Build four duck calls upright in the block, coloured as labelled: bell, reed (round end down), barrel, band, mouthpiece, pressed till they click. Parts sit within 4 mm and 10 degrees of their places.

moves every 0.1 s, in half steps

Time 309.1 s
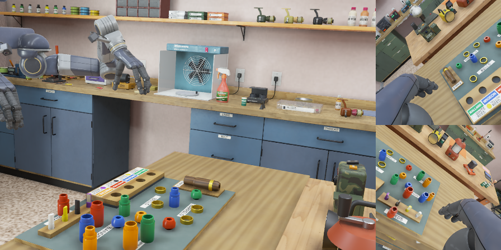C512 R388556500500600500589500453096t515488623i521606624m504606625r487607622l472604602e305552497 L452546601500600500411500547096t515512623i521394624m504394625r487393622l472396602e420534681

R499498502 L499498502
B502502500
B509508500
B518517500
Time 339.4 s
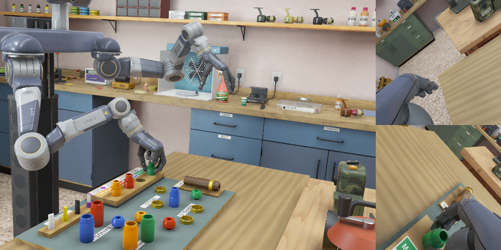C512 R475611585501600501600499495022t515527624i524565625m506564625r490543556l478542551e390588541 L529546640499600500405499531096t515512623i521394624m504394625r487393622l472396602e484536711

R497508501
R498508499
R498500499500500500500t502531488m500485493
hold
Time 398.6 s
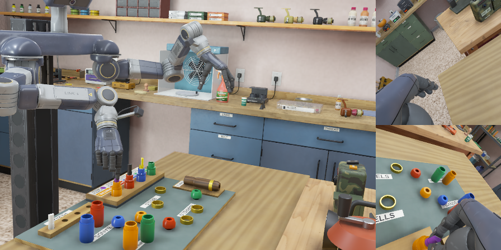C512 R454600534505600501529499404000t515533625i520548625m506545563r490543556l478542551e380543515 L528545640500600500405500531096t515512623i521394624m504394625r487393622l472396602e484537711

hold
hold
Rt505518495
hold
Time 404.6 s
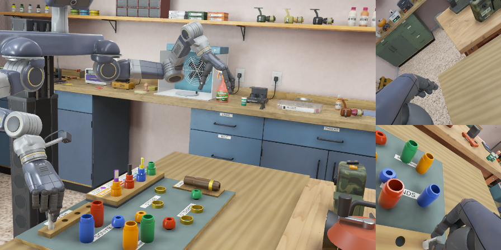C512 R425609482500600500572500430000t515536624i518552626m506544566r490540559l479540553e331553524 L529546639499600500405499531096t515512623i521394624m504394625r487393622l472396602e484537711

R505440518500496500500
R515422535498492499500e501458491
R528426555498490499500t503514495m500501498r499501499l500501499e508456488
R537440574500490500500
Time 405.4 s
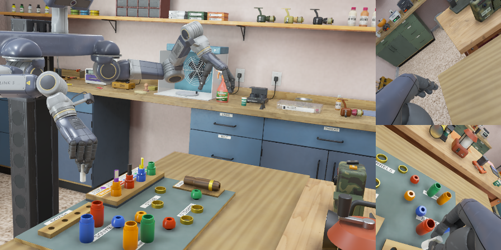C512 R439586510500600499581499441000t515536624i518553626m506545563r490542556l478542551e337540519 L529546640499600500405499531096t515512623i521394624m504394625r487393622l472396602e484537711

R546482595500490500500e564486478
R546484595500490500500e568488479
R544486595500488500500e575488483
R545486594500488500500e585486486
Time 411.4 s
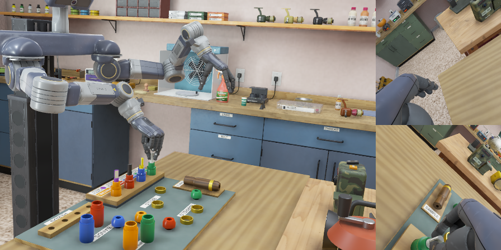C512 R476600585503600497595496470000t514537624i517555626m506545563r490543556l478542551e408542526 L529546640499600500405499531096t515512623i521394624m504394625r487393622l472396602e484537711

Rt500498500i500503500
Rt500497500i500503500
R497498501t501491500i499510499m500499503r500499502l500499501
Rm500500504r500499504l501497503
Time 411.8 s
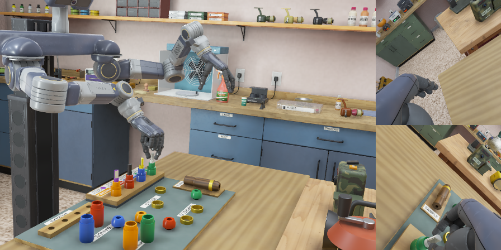C512 R476599585503600497595496470007t514531624i517562626m507544564r490542557l478541552e408542526 L529546640499600500405499531096t515512623i521394624m504394625r487393622l472396602e484537711

R497496501t501495500i498507499m500499508r500497505l500498505
R497482501r500499506l500499503
R497468501m500501504l500500502
R498462499m500500502r500500504l501500502
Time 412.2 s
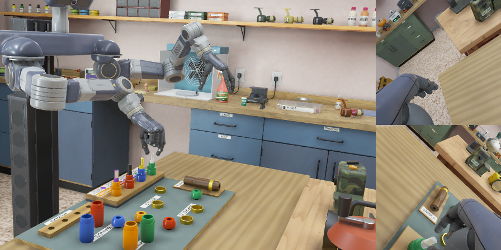C512 R476595585503600497595496470012t515528624i515566625m507544571r490540563l478539555e408540526 L529546640499600500405499531096t515512623i521394624m504394625r487393622l472396602e484537711

R498464499m500500502
R497478501t501499500r500500502
R497492501m500500502l500500502
Rr500500501
Rl500500502
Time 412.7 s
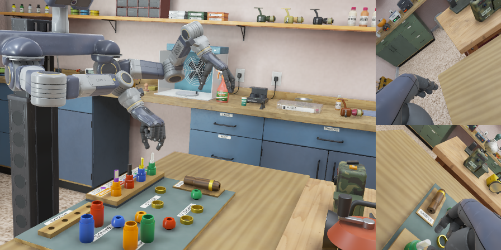C512 R476591585503600497595496470013t515527624i515566625m507544574r490540566l479539559e408538526 L529546640499600500405499531096t515512623i521394624m504394625r487393622l472396602e484537711

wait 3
R497500501
hold
hold
Rt500500501
Rt499496502i500506502m499500505
Rt499484503i501515503m498505523
Rt500472501i505529501m497528544
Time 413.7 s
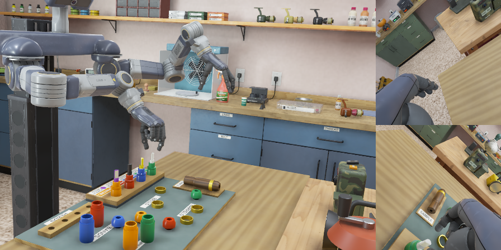C512 R476591585503600497595496470021t515522626i515573627m505543581r490540566l479539559e408538526 L529546640499600500405499531096t515512623i521394624m504394625r487393622l472396602e484537711

Rt500467498i504531498m500552545
Rt501475496i506523496m503552527
Rm501537508
Rm501518500
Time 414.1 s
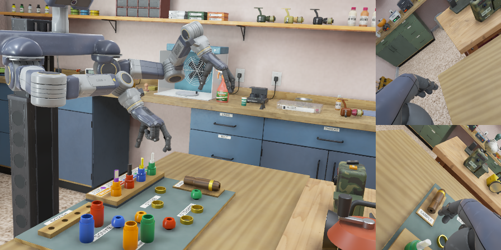C512 R476591585503600497595496470096t515489623i522604624m507598626r490540566l479539559e408538526 L529546640499600500405499531096t515512623i521394624m504394625r487393622l472396602e484537711

hold
hold
hold
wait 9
R499490487t500513502i500488502m500492500e492490494
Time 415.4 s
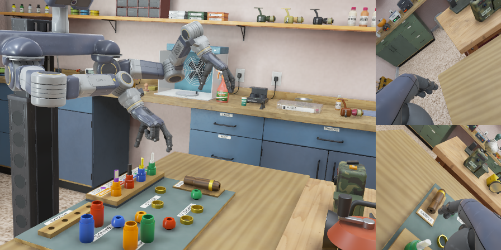C512 R476591585503600497595496470096t515488623i523605624m506606625r490540566l479539559e408538526 L529546640499600500405499531096t515512623i521394624m504394625r487393622l472396602e484537711

R499482470t500517502i500484502m500488500e479486485
R497486437i500486501m500489500e453492470
R496496407502500501500t499510500i501490500m500488500e430500461
R496502393t499509499i501491499m500488500e420506462
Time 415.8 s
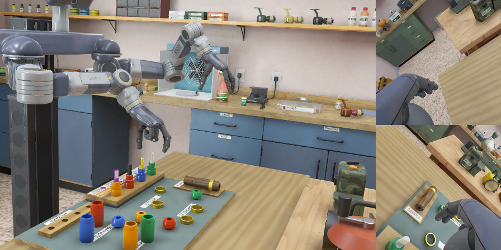C512 R476588572502600498595497470071t515505625i523589626m506593625r490540566l479539559e398536520 L529546640499600500405499531096t515512623i521394624m504394625r487393622l472396602e484536711

R495508390t500510500i500491500m500488500e424508470
R497510391t500511500i500490500m500488500e428510477
R497510391t500502500i500499500m500499500e438508484
R497510391502500501500t500506499i500497499m500497499r500500498l500500499
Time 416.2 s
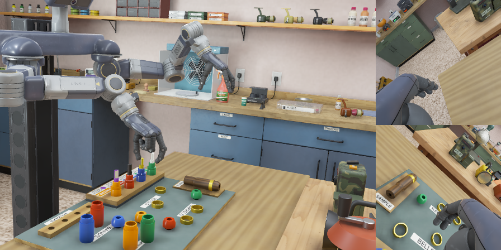C512 R476591548502600498595497470048t515516625i524578626m506579626r490540566l479539559e382538515 L529546640499600500405499531096t515512623i521394624m504394625r487393622l472396602e484537711

R497510391t500502500i500497500m500496500r499500500l501500500
R497508391t500499500i500499500m500499500r500500501e466508496
R497510391t500504500i500497500m500497500r500501500e472510498
R497510391499500502500t500501500i500499500m500498500r500500501e481514499
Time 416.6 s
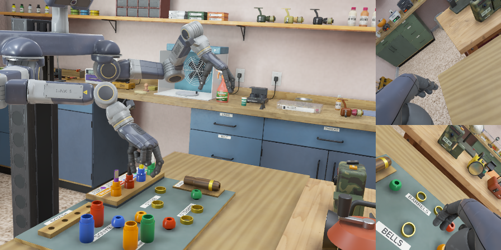C512 R475593524501600499595498470046t515517625i524577625m506578625r490540566l479539559e372540513 L529545640499600500405499531096t515512623i521394624m504394625r487393622l472396602e484536711

R497510391t500505499i500497499m500497499r500500499e493512500
R499510392t500499500i500499500m500499500r500500501e502516501
R499510392t500499500i500501500e506516502
R498510394500500500500i500501500
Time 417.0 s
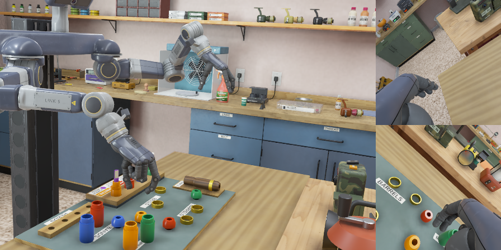C512 R475596499500600499595499470041t515519624i524575625m506576625r490540566l479539559e371543513 L529546640499600500405499531096t515512623i521394624m504394625r487393622l472396602e484536711

R499510392
R498512394
R497514398
R498516426499500502500
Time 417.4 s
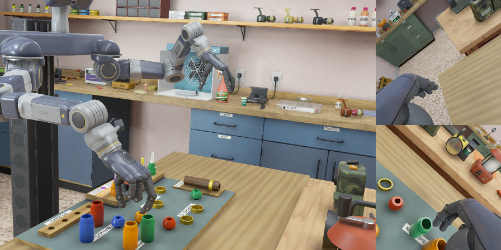C512 R475598476500600500595500470042t515519624i524575625m506576625r490540567l479539560e379548515 L529546639499600500405499531096t515512623i521394624m504394625r487393622l472396602e484537711

R496518456
R496510481
Re506496502
hold
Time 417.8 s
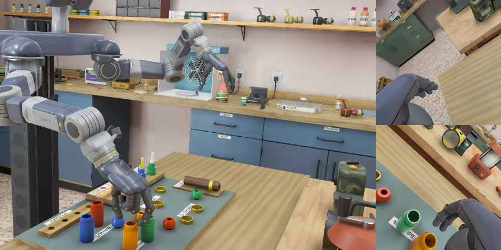C512 R475601470499600500595501470042t515519624i524575625m506576625r490540567l479539560e383548516 L529545639499600500405499531096t515512623i521394624m504394625r487393622l472396602e484537711

hold
hold
hold
R499498504
R499496504
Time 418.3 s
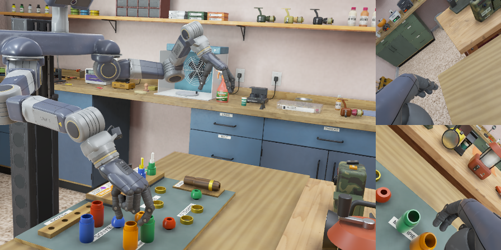C512 R475601470500600500595500470042t515519624i524575625m506576625r490540567l479539560e383548516 L529546640499600500405499531096t515512623i521394624m504394625r487393622l472396602e484537711

hold
hold
hold
R499508502
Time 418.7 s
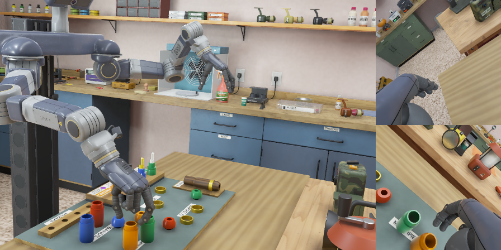C512 R475601470500600500595500470042t515519624i524575625m506576625r490540567l479539560e383548516 L529546640499600500405499531096t515512623i521394624m504394625r487393622l472396602e484537711

R499516502t500504500i500497500m500496500
R499520502t500505500i500496500m500495500
R499518502t500505500m500495500
R498512503t500504500i500496500m500495500
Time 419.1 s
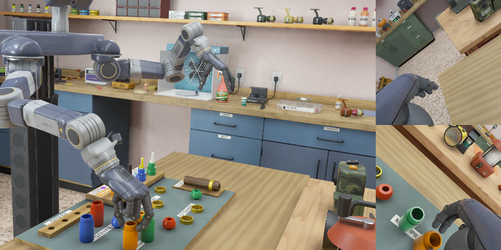C512 R475606470499600500595500470033t515523624i524571625m506571625r490540567l479539560e384550516 L529546640499600500405499531096t515512623i521394624m504394625r487393622l472396602e484537711

Rt500504500m500495500
Rt500504500i500496500m500495500
Rt500504500i500497500m500495500
Rt500504500i500497500m500495500
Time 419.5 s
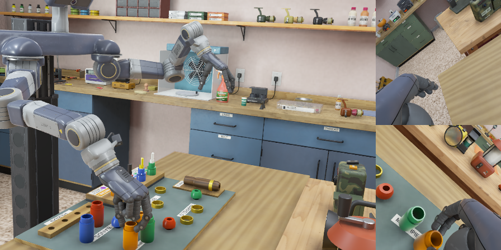C512 R475606470500600500595500470025t515526625i524567625m506566626r490540567l479539560e383551516 L529546640499600500405499531096t515512623i521394624m504394625r487393622l472396602e484537711

Rt500499500i500497501m500500499
R499498502i500497501
Ri500496500m500500499
Ri500493500
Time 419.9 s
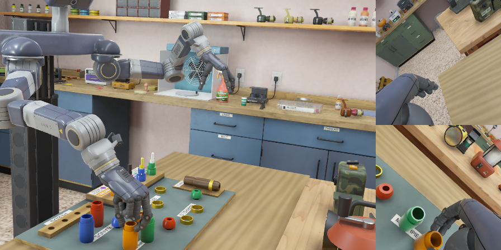C512 R475606470500600500595500470025t515525625i524564626m506566625r490540567l479539560e383551516 L529546640499600500405499531096t515512623i521394624m504394625r487393622l472396602e484537711

Rt500506499i499497499m500499500r500500499
Rt501514497i499495498m500496499r500500497l500500498
Rt502516496m500495498l500500497
R498496503i499493498r500500497
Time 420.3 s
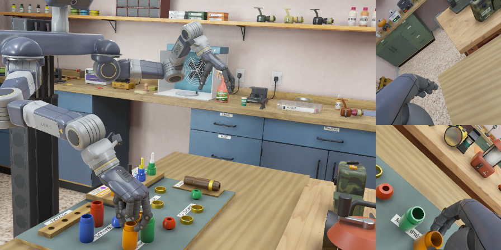C512 R475606470500600500595500470022t515528624i524564626m506566625r490540564l479539557e383551516 L529546640499600500405499531096t515512623i521394624m504394625r487393622l472396602e484537711

R497484508t502516496i499491497m500493497r500500497l501500497
R493468517501496498500t502517495i498489496m499492497r500500497
R483454546501492498500t502518495i498488496m499491497r500500497l501501498e463476487
R474448577500492500500i498489497r500500497l500500498e441476486
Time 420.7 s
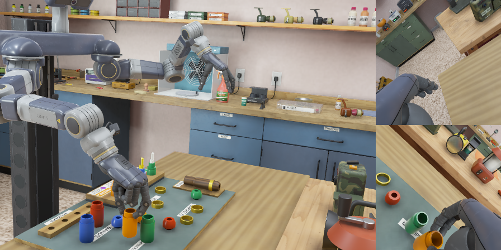C512 R473599477500600500596500474021t515528624i524563625m506564624r490540561l480540555e378548515 L529546639499600500405499531096t515512623i521394624m504394625r487393622l472396602e484537711

R468452592500492500500t503520494i498489497l500500498e439480490
R469456598500490500500t503523493i498487496m500491497r500501497l500500498e446480494
R469458598502490501500t503525491i498486495m500490496l500501498e453480497
R469458598502490501500t504526491i498485495m500489496e462476498
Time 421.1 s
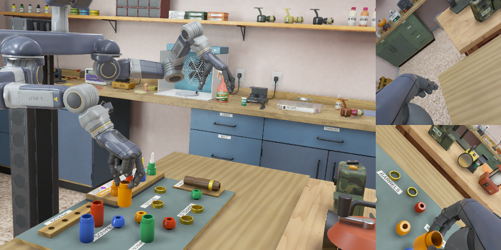C512 R467589498500600500598500480020t514529624i525563625m506564625r490541557l479540552e365543513 L529546640499600500405499531096t515512623i521394624m504394625r487393622l472396602e484536711

R468460599502490501500i497485495m500489495r499501499l500501499e461474500
R468460599502490501500r499501499l500501499e473474501
R469458598503490499500e473474501
R469460598501490498500
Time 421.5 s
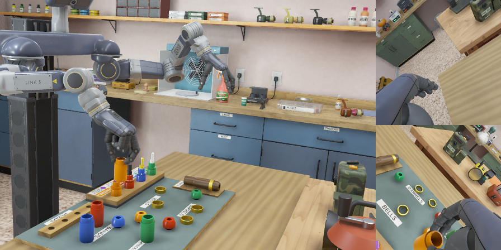C512 R460580519500600500599500488020t515528624i524563626m506564624r490542557l478541551e357537514 L529546640499600500405499531096t515512623i521394624m504394625r487393622l472396602e484537711

R470470596500490500500r500502499l500501500
R473480588502490501500
R481498562502492501500
R489512534500494500500
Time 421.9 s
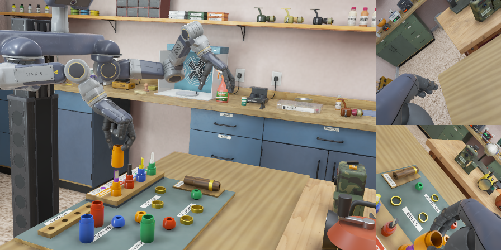C512 R455578535500600500600500494020t515528624i524563626m506564624r490543556l478542551e354534514 L529546640499600500405499531096t515512623i521394624m504394625r487393622l472396602e484537711

R494512513t503523492i498487495m500491496
Rt503518495i498489497m500493498
R499500502502500501500
hold
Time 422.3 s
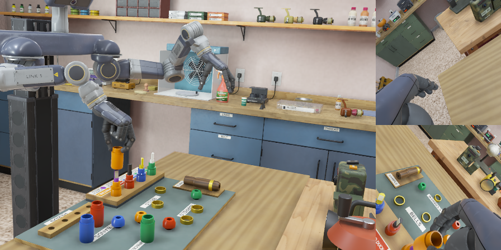C512 R455579536500600500600500495021t515528624i524563626m507564625r490543556l478542551e354535514 L529546640499600500405499531096t515512623i521394624m504394625r487393622l472396602e484537711

Ri498489496
R496502499499500497500
R494506498
R494508501
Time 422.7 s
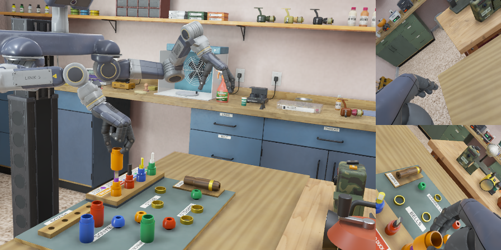C512 R454580536501600500600499495021t515528624i524563625m507564625r490543556l478542551e353536514 L529546640499600500405499531096t515512623i521394624m504394625r487393622l472396602e484537711

R496508502e500498500
R499510502
R499510502
R499508502
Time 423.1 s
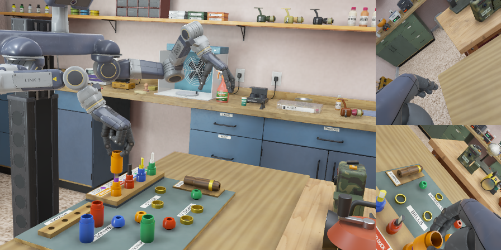C512 R454583536501600500600499495021t515528624i524563625m507564625r490543556l478542551e352537514 L529546640499600500405499531096t515512623i521394624m504394625r487393622l472396602e484537711

R499508502
R499510502
R497510501
R497508501
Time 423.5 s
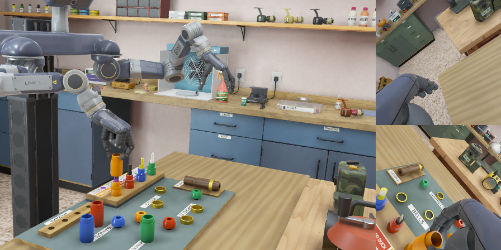C512 R454585536501600500600499495021t515528624i524563625m507564625r490543556l478542551e352538514 L529546640499600500405499531096t515512623i521394624m504394625r487393622l472396602e484537711

R499508502
R499508502
R498510503
R497510501
